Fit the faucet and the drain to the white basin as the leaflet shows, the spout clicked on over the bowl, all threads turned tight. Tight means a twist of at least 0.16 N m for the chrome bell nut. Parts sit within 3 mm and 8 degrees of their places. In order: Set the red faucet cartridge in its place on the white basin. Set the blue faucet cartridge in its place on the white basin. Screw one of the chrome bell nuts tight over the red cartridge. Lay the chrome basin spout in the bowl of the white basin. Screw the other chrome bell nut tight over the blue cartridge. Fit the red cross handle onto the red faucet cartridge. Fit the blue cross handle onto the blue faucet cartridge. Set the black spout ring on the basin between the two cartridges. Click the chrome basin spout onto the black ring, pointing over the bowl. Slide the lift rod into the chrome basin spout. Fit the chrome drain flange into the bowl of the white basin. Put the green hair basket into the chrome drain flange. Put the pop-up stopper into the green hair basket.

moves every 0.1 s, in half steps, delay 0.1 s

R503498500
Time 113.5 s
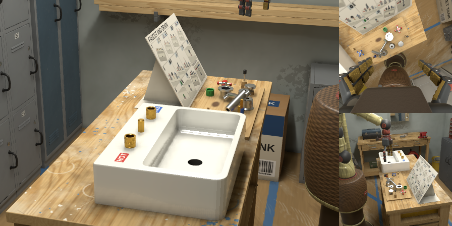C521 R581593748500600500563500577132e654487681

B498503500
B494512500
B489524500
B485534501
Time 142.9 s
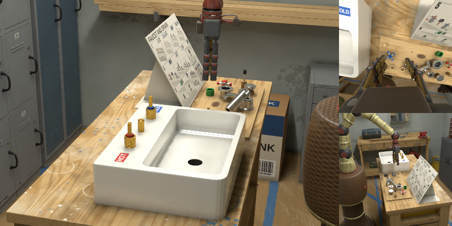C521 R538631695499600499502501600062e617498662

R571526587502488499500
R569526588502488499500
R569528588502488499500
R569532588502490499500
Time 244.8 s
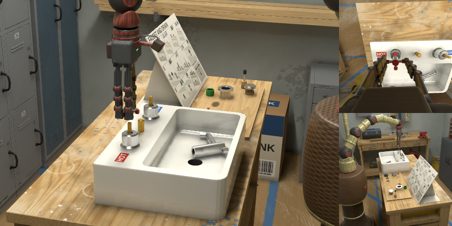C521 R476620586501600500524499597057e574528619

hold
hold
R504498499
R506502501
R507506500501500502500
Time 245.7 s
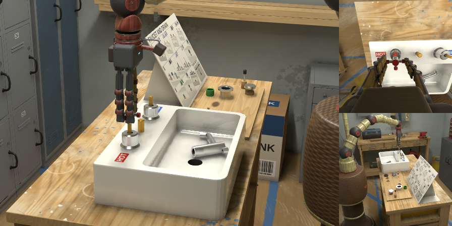C521 R477623585501600501524499597057e574527619

R504508502
R503508500
R503506500
R503508500
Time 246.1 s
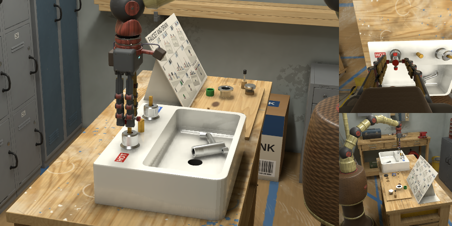C521 R477625585501600501524499597057e574528619

R503508500500500503500
R504508502
R503506500
R503504500
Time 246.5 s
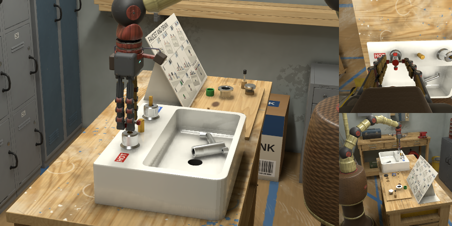C521 R477628585500600501524499597057e574528619

hold
R503500500500500500500
hold
hold
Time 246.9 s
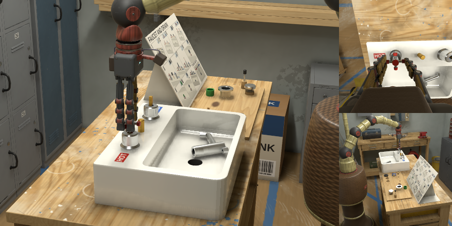C521 R477628585500600501524499597057e574529618

R503496500
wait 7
R503496500500500500519
hold
hold
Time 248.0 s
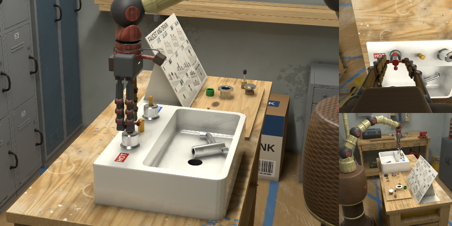C521 R477628585501600501524499597057e573529618

hold
R506496501
R506496501
hold
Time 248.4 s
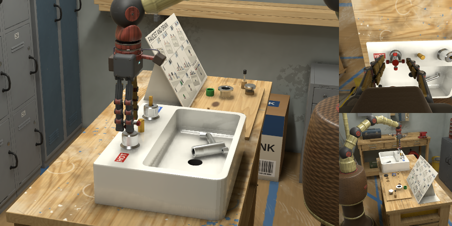C521 R477628585501600501524499597074e574529618

hold
R503492500
R503480500
R505464504
R513446515
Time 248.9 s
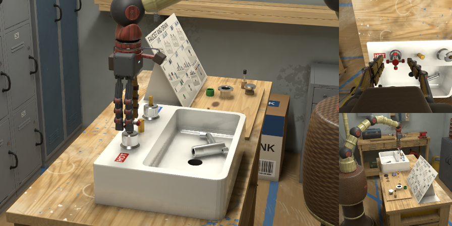C521 R477627585501600501524499597076e574529619

R525440532500496500500
R540450557500492500500
R555470579500488500500
R563488590500486500500
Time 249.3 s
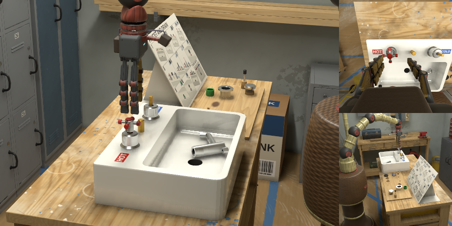C521 R481617592500600501521499598076e580521623

R564500592500484500500
R563508593500484500500
R562512591502484499500
R562516588502484499500
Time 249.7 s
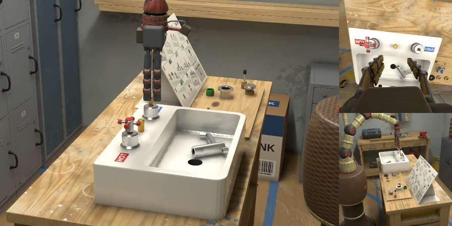C521 R494617612499600500510500600076e592510633

R562520588502482499500
R562522591502482499500
R562524591502484499500
R562526588502484499500
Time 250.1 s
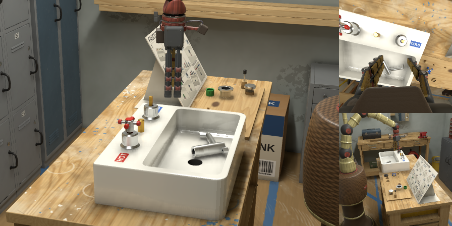C521 R506621631499600500497500600076e601504641

R561528587500484500500
R561532587500484500500
R558534586502484499500
R558538586502484499500
